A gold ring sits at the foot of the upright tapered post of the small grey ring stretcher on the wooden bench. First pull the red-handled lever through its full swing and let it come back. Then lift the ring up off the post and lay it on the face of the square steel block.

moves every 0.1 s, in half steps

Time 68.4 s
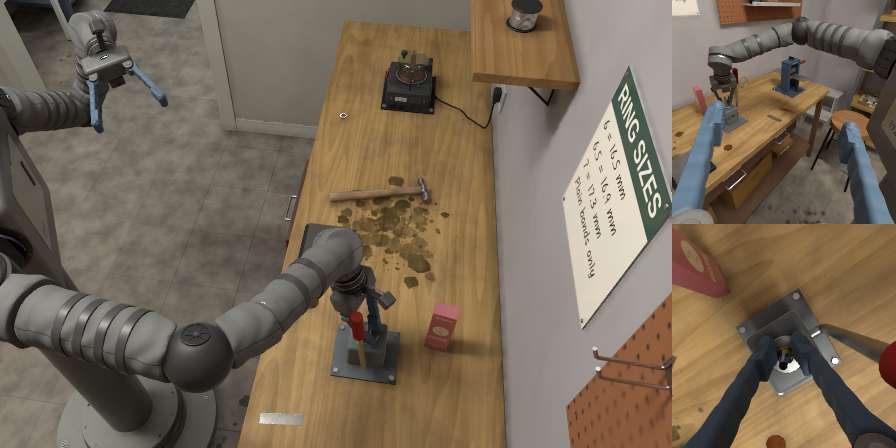C552 R521768385530594482449500414017e452685333 L397687466548520415412512453124e328746542

R500498500500508500500
R499496498500512500500
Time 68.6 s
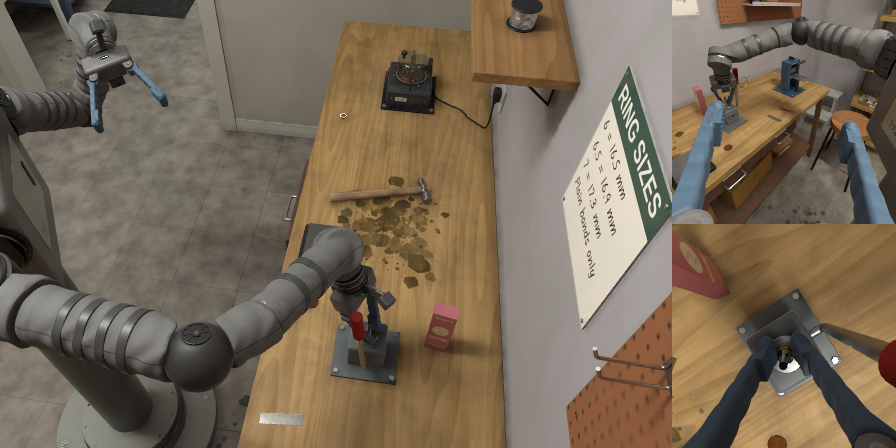C552 R521768385529594482447500415017e452685333 L397687466548520415412512453124e328746542

R499494498500518500500
R499494498500520500500
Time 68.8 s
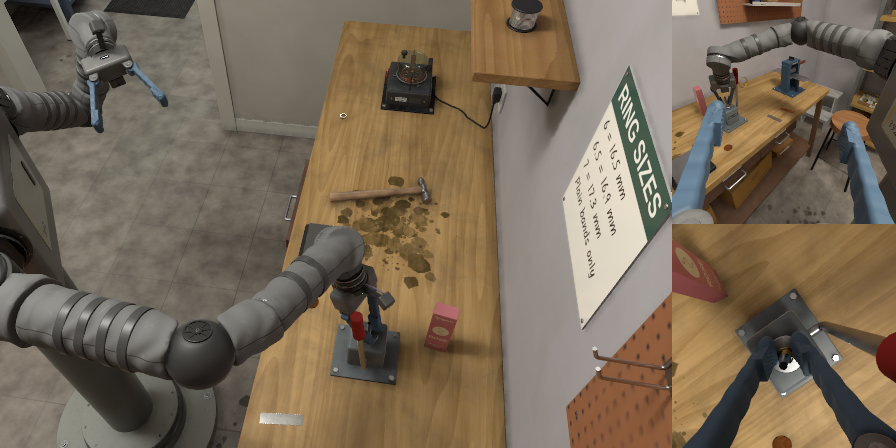C552 R521768385528594480442500418017e452685334 L397687466548520415412512453124e328746542

R499494498500520500500
R499496498500516500500
